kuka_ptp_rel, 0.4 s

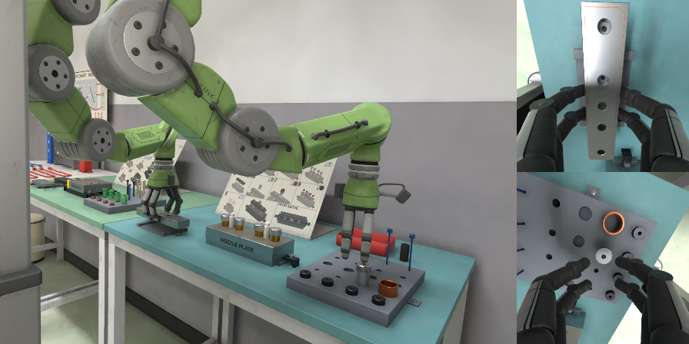R joints 15 -21 64 61 133 131 -82, 457 -294 71, 0 0 -100, -94 -34 0, 34, tips 18 -25 147, 18 25 147, -18 25 147, -18 -25 146. L joints 21 -19 52 65 138 122 -63, 435 334 18, 0 0 -100, 100 0 0, 37, tips 18 26 146, 18 -27 146, -18 -27 146, -18 26 146. Torso joints 832. Base. Camera -198 -546 299, 78 62 -12, 63 -78 6

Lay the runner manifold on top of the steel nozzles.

R: PTP_REL {A1 -0.12, A2 0.21, A3 -0.11, A4 -0.15, A5 -0.03, A6 -0.03, A7 0.13}
R: GRIP(33.6)
L: PTP_REL {A1 -4.16, A2 -3.72, A3 11.16, A4 0.62, A5 -9.54, A6 14.43, A7 -5.43}
L: GRIP(22.2)
